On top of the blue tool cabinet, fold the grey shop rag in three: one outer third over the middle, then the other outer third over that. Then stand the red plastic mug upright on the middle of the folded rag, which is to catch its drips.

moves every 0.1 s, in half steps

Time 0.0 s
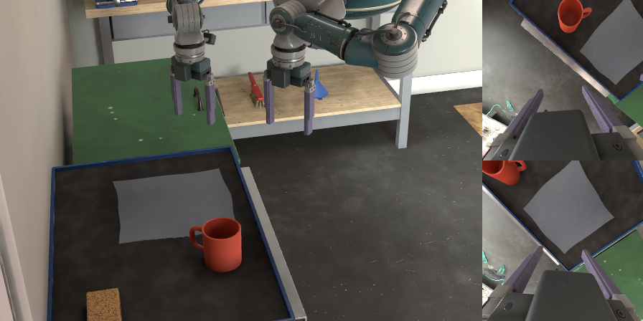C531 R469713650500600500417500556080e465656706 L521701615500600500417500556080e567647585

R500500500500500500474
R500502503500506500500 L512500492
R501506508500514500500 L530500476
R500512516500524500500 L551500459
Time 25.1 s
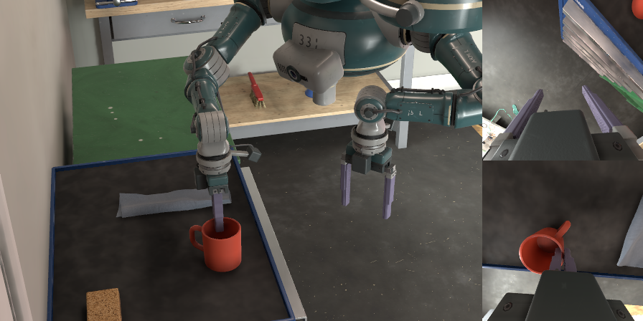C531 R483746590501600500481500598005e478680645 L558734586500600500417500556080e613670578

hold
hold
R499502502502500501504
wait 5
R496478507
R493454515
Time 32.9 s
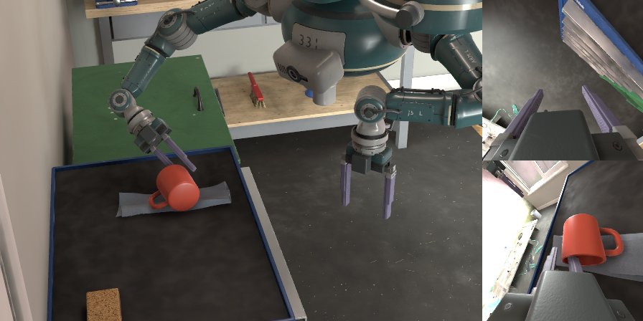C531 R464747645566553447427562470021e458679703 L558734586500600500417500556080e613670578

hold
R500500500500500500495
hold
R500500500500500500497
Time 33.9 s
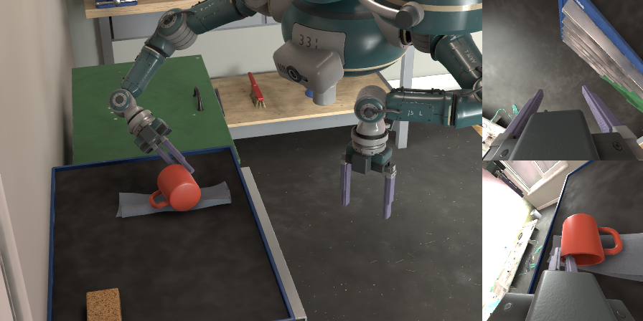C531 R464747645566553448427562471008e458679703 L558734586500600500417500556080e613670578

R497470500512492507500
R496466499521488509500
R496474499525484513500
R497478497527482514500
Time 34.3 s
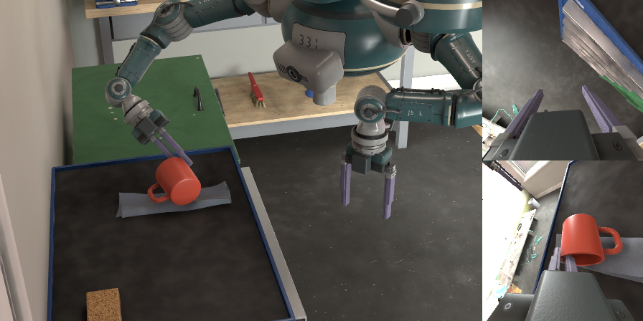C531 R464741645566564460425561473008e456673703 L558734586500600500417500556080e613670578

R496480499527482514500
R497484497526482516500
R497486497526482519500
R497486497526482519500
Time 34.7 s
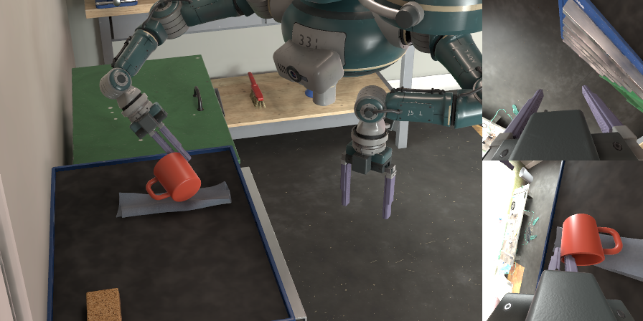C531 R463738645562575479422557474008e454670698 L558734586500600500417500556080e613670578

R497486497524482518500
R497488497524482518500
R497490497523482519500
R497492497522482521500
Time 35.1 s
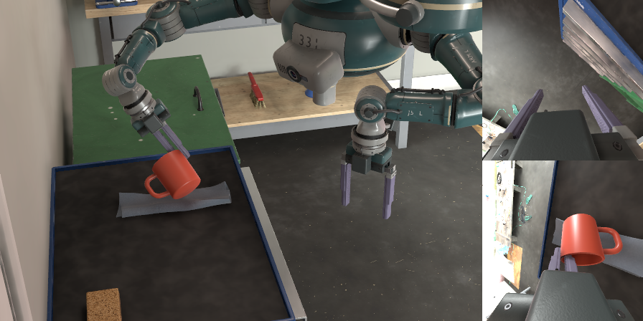C531 R462735644553585502418551474008e453670691 L558734586500600500417500556080e613670578

R498494499522482523500
R498496499522482523500
R498496499522482523500
R498496499519482524500
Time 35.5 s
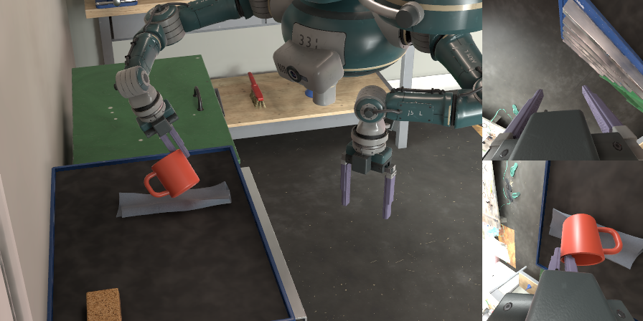C531 R462734644537590521414542470008e453669683 L558734586500600500417500556080e613670578

R498498499519482524500
R498502499518482525500
R500502497517482527500
R498504499517482527500
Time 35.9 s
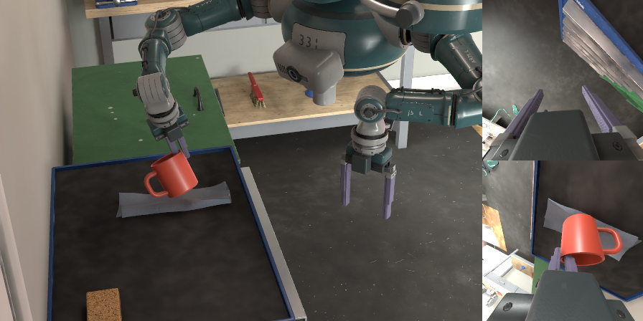C531 R462734644514591539412529463008e454669675 L558734586500600500417500556080e613670578

R498504499517482527500
R498506499514482527500e512494458
R500508500514482527500e513490456
R498510499513482529500e514488457
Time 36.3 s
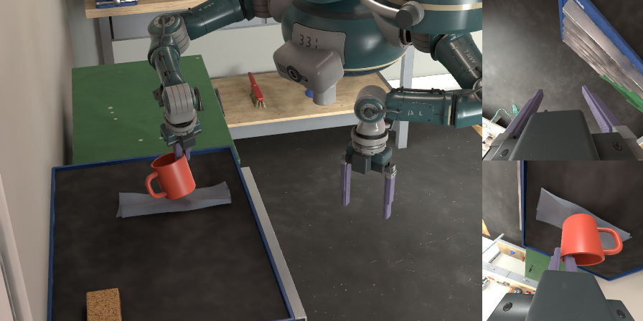C531 R461735643491587549413517454008e457669666 L558734586500600500417500556080e613670578

R500512500511482527500e517492457
R500512500510484526500e519492458
R500510500511484525500e521496462
R500508500508488522500e521500465
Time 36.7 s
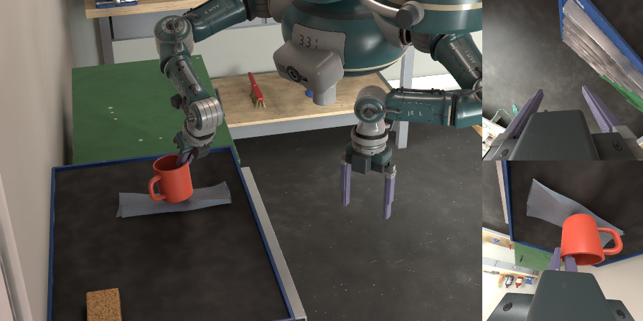C531 R461738643468578554417504445008e461667658 L558734586500600500417500556080e613670578

R498506499504490517500e516500474
hold
R500500500502498501500
hold
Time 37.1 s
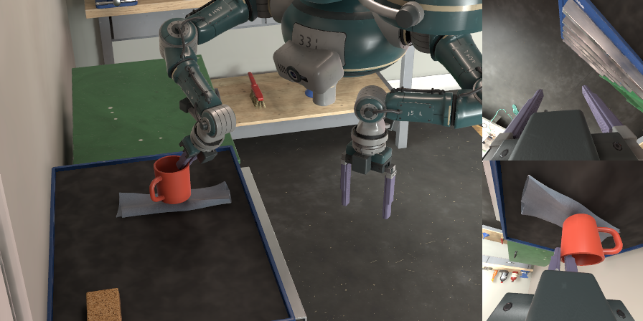C531 R461738643460574554419500441008e463667655 L558734586500600500417500556080e613671578

R502500501500500500500
hold
R500500500
R500502500
R499508502
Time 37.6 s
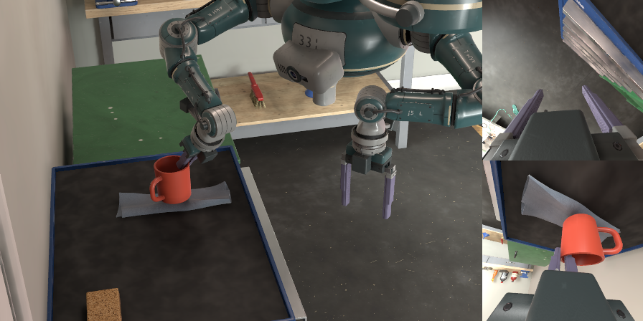C531 R461739643460574554419499441008e463667655 L558734586500600500417500556080e613671578

R497510503
R495510503502500501500
R496510502
R499512502
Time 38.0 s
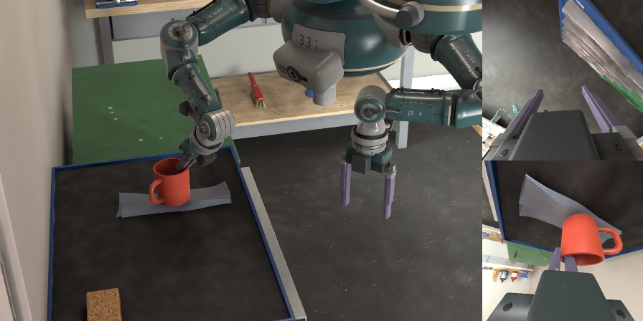C531 R460741644460574554419500441008e463669655 L558734586500600500417500556080e613671578

R499512502
R499512502
R500512500
R501512498
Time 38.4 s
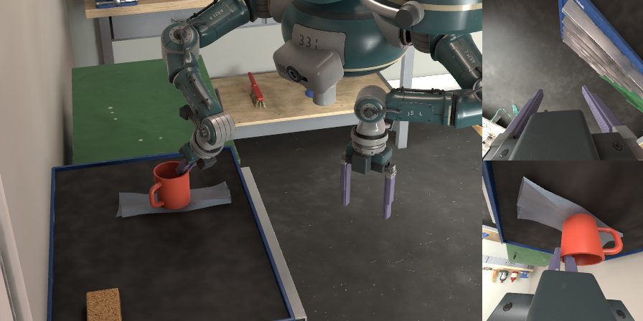C531 R460743644460574554419499441008e464670655 L558734586500600500417500556080e613671578

R500498500
hold
hold
hold
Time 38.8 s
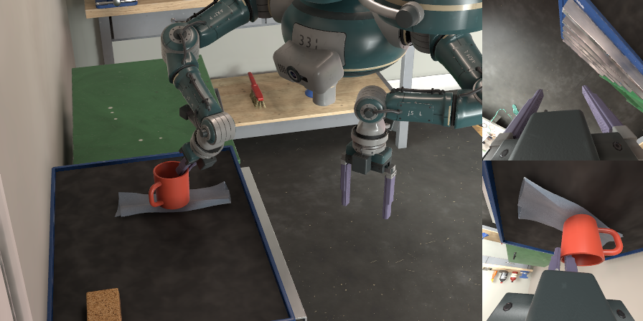C531 R460743644460574554419499441008e464670655 L558734586500600500417500556080e613671578

hold
hold
R500500500500500500526
hold
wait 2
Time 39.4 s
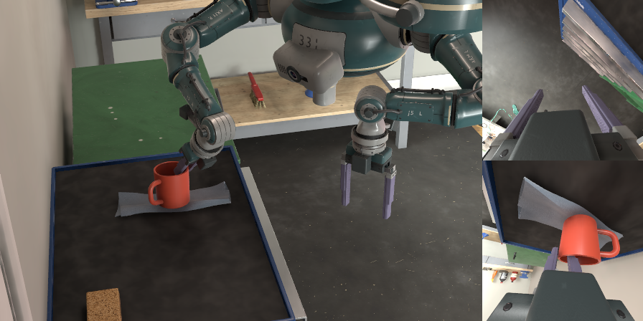C531 R460743644460574554419499441018e464670655 L558734586500600500417500556080e613671578

hold
hold
hold
hold
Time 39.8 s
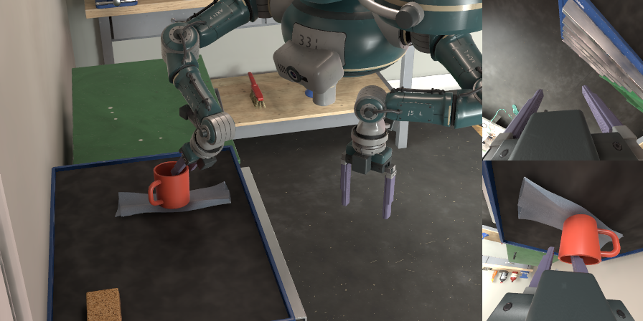C531 R460743644460574554419499441034e464670655 L558734586500600500417500556080e613671578

R501498498
R506484492
R511466486e502476488
R517446480e502454481
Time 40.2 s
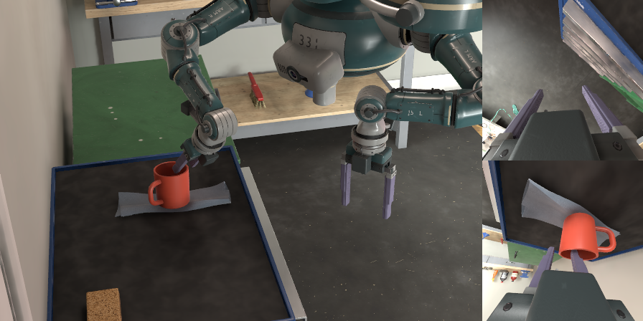C531 R462738642460574554419499441034e464668654 L558734586500600500417500556080e613670578

R522436479e506442477
R530434489e509438476
R537438499e507440482
R535448505e505456491
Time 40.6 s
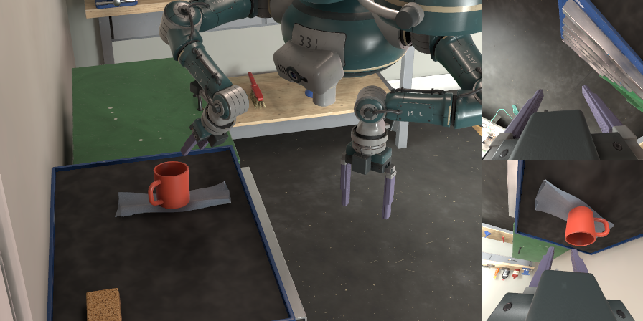C531 R468725640459574554420499441034e465656649 L558734586500600500417500556080e613671578

R529458506e505468494 Le498494499
R517476504
hold
hold
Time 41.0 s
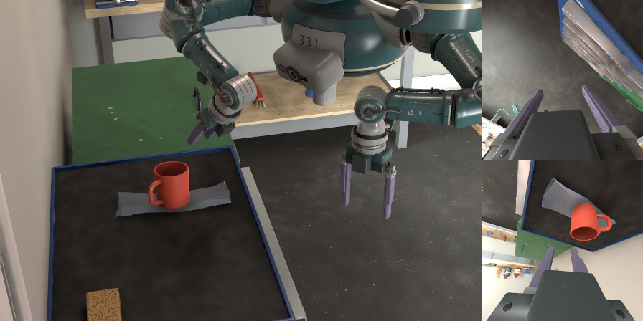C531 R471721641460574554419499441034e466651649 L558734586500600500417500556080e613670578

hold
hold
hold
hold
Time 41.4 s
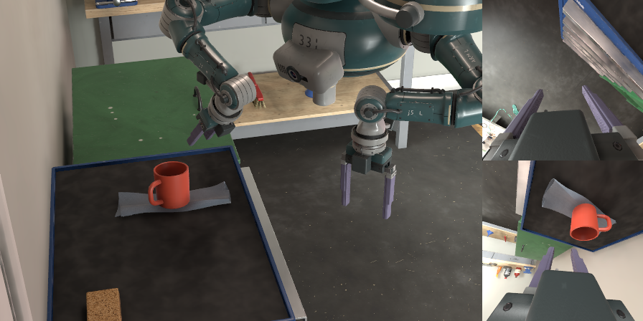C531 R471721641460574554419499441034e466652649 L558734586500600500417500556080e613670578

hold
hold
hold
hold
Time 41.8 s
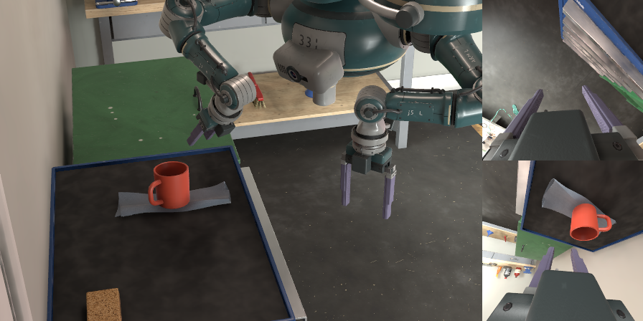C531 R471721641460574554419499441034e466652649 L558734586500600500417500556080e613670578

done
